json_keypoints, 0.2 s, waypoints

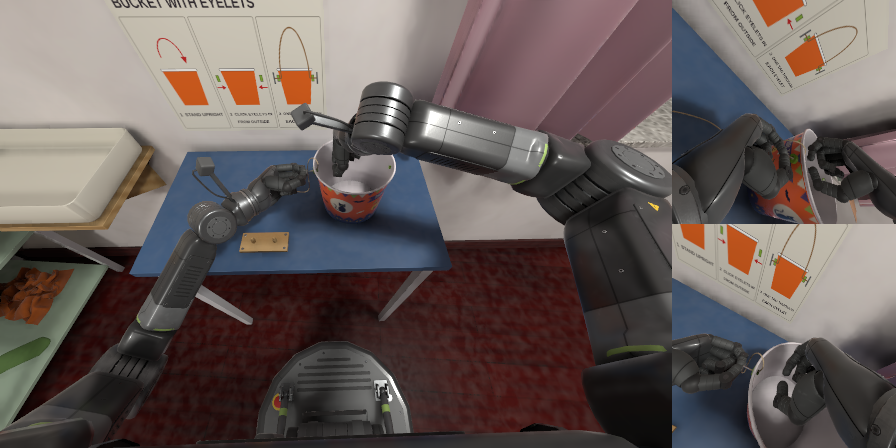R 543 -13 124, 3 21 -98, 100 1 3, 2, tips 18 35 107, 18 59 108, 6 44 74, -10 40 65, -22 39 59. L 537 47 113, 16 -99 5, -94 -13 32, 0, tips 18 -40 106, 19 -52 108, 6 -45 62, -10 -43 56, -22 -42 51. Base. Head -2 47. Camera 159 -2 489, 54 -2 -84, -3 -100 1
{"right": {"points": [539.6, -38.3, 240.7, 532.1, -12.7, 123.2, 553.6, -12.5, 123.9], "thumb": [17.7, 34.8, 106.9], "index": [18.2, 59.1, 107.9], "middle": [6.2, 43.6, 73.8], "ring": [-9.8, 40.3, 65.4], "little": [-21.5, 39.1, 59.0]}, "left": {"points": [518.7, 165.1, 106.8, 528.0, 45.4, 115.9, 546.7, 48.0, 109.6], "thumb": [17.8, -39.9, 106.2], "index": [19.2, -51.7, 108.0], "middle": [6.2, -44.7, 62.4], "ring": [-10.1, -43.4, 55.6], "little": [-21.8, -41.7, 51.2]}, "base": [0.0, 0.0, 0.000], "head": [-0.028, 0.822]}

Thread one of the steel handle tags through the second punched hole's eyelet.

{"right": {"points": [539.3, -44.0, 252.6, 531.9, -18.4, 135.1, 553.3, -18.2, 135.8], "thumb": [17.6, 34.5, 106.9], "index": [18.0, 58.4, 107.7], "middle": [6.1, 43.1, 73.7], "ring": [-9.9, 40.3, 65.6], "little": [-21.3, 39.1, 59.1]}, "left": {"points": [517.9, 176.3, 114.3, 527.1, 56.4, 109.8, 545.9, 59.7, 103.7], "thumb": [18.2, -46.7, 103.0], "index": [20.6, -45.9, 104.7], "middle": [6.2, -44.8, 62.3], "ring": [-10.2, -43.7, 55.4], "little": [-21.2, -40.8, 51.9]}, "base": [0.0, -0.2, 0.000], "head": [-0.027, 0.820]}
